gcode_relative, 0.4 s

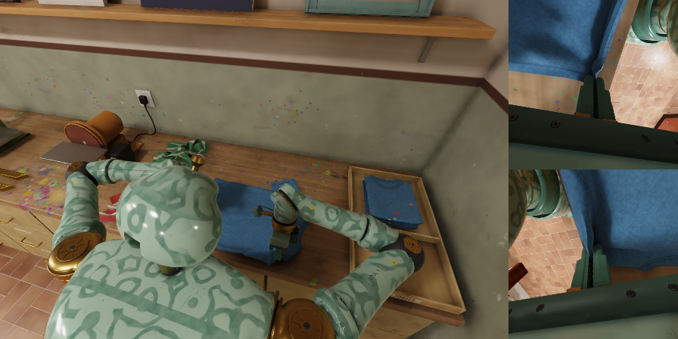R 341 -155 53, -22 0 -98, 98 1 -22, 4. L 347 187 50, -23 -1 -97, -97 -1 23, 2. Base. Camera -14 -197 738, 69 23 -68, 30 -95 -1

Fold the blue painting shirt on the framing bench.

T1 G91 G1 X-3.2 Y-1.2 Z7.5 A0.1 B1.4 C0.0 S0.0
T2 G91 G1 X-3.3 Y0.0 Z7.5 A0.1 B1.5 C-0.2 S0.0
